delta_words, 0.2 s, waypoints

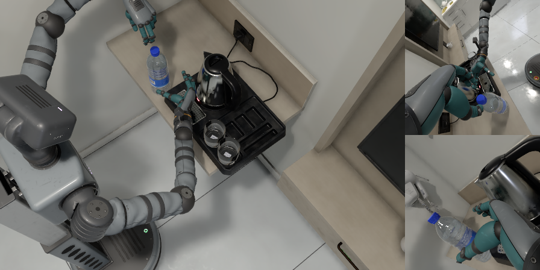R -104 1215 770, -64 12 76, 77 -1 64, 96, tips 15 -12 123, 21 104 125, 4 106 125, -13 107 121, -28 103 103. L -197 1041 848, 0 100 0, -65 0 76, 52, tips 15 -14 124, 24 -80 126, 6 -80 125, -10 -40 66, -21 -39 60. Camera 2193, 0 91 42, 100 0 0

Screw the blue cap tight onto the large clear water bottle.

done
